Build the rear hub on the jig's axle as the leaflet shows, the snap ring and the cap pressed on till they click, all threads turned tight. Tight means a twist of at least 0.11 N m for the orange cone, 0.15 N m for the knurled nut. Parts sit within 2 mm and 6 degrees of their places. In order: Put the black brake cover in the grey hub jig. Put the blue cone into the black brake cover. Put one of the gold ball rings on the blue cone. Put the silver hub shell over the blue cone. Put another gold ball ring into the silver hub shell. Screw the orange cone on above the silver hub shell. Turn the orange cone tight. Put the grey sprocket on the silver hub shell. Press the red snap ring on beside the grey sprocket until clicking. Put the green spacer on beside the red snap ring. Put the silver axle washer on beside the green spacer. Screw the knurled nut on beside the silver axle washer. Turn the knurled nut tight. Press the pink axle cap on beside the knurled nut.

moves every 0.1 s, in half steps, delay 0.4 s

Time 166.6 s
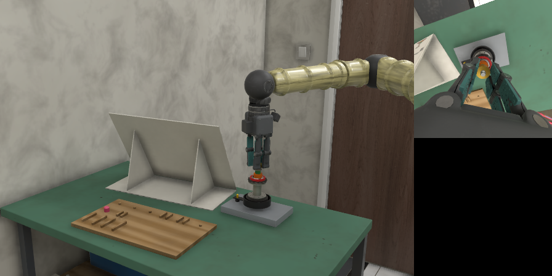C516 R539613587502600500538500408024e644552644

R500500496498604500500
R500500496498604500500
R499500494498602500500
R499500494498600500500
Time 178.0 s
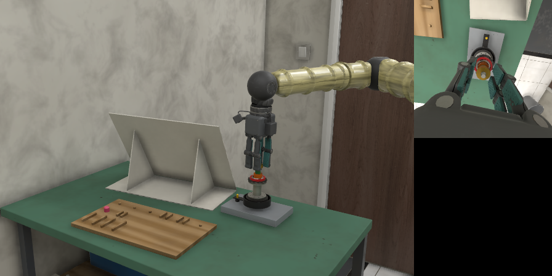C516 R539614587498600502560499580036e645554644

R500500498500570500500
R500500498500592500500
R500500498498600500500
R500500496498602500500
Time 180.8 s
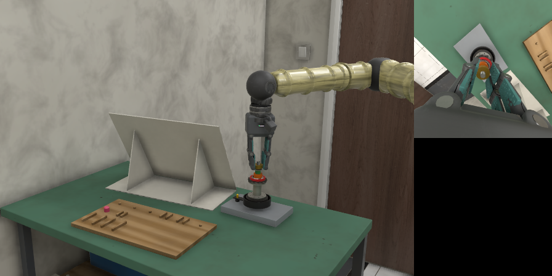C516 R540614587500600498400500503024e646555644

R498500498500484500500
R498500498500466502500
R500498498500438502500
R502498498500412500500
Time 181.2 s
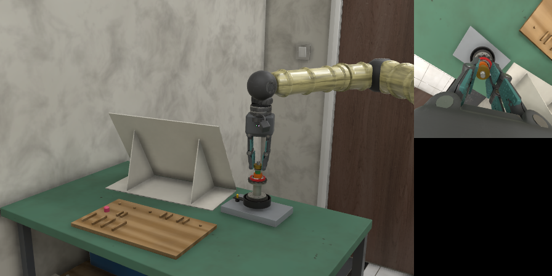C516 R540614587499600498403500523024e647556644

R500498498500402500500
R500500498500402500500
R500500500502402500500
R500498500502400500500
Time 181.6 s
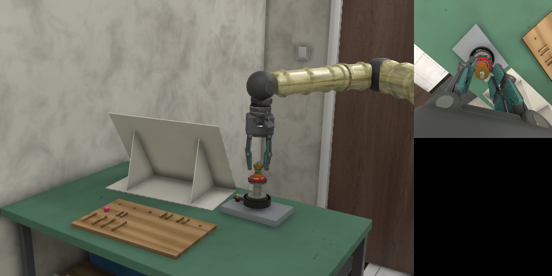C516 R539614587499600498400499497036e646555644

R500498498500398500500
R502500498500396500500
R502500498500396502500
R500498498500396502500
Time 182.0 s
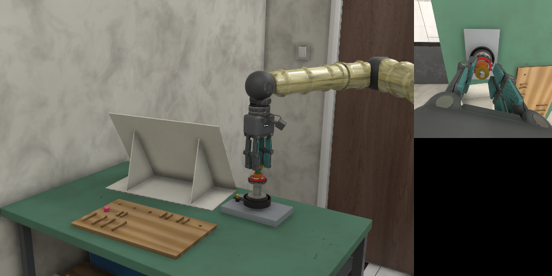C516 R539614587502600498429500430036e645554644

R500498500502396500500
R500498500502396500500
R500500498500396500500
R500500498500396500500
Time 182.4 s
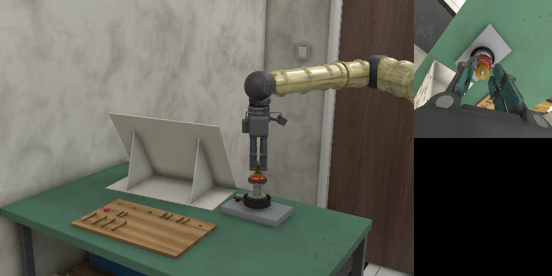C516 R539614587502600499499499400036e644553644

R500500498502398500500
R500498498502400502500
R500498500500400502500
R502498500500400500500
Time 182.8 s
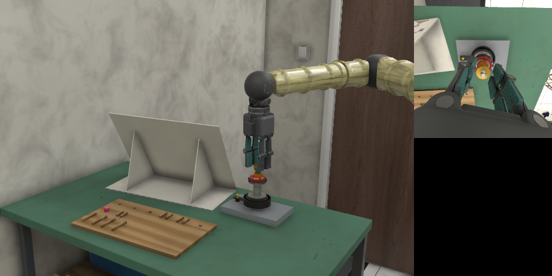C516 R539614587502600501563499422036e643553644

R502500498502400500500
R500500498502400500500
R500498498500400500500
R500498498500402500500
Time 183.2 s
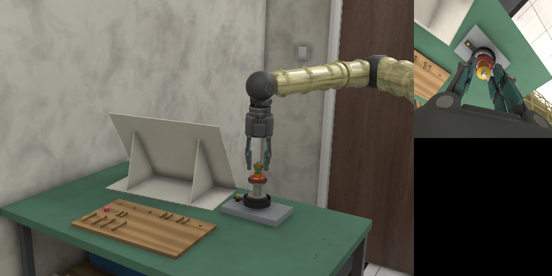C516 R539614587500600502600500498036e644553644

R500500500500408500500
R500500498500424500500
R500498498500454500482
R500498498500496500500
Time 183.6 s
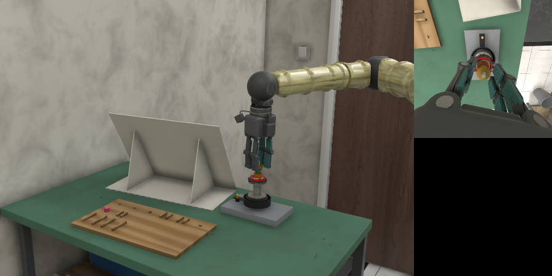C516 R539614587499600502574499567036e645554644

R500500498500536500500
R500500498500570500500
R500500498500592500500
R500500498500600500500
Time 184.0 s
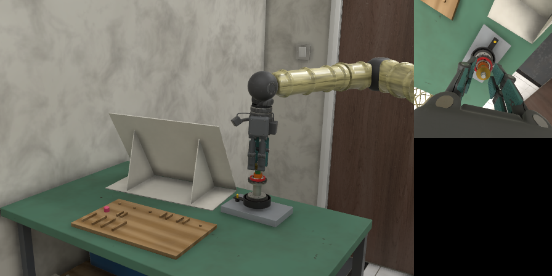C516 R539614587498600501528500596030e646555644

R500500496500602500500
R500500496500602500500
R500500496500600500500
R500500496500600500500
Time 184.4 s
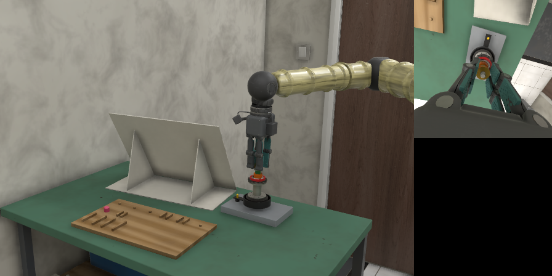C516 R539614587499600502567499574024e645554644

R500500496498602500500
R498500496498604500500
R498500496500606500500
R498500496500606500500
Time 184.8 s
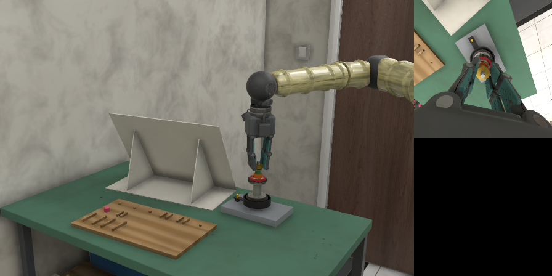C516 R540614587501600503600499508024e644553644

R498500496498606500500
R498500496498606500500
R498500496498606500500
R498500496498606500500
